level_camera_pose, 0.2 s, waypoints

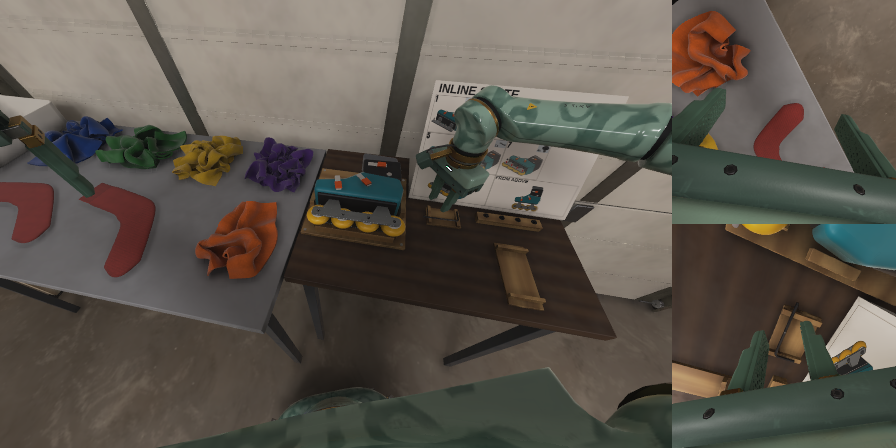R 249 418 389, 0 100 1, -41 -1 91, 33. L -366 207 182, 0 100 0, -81 0 -59, 110. Base. Camera 1315, 0 80 61, 100 0 0
R562605347500600501459499591033 L409552296500600500419500441110 B500500500

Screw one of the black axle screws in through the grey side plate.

R579608349500600500440500580033 L408552296
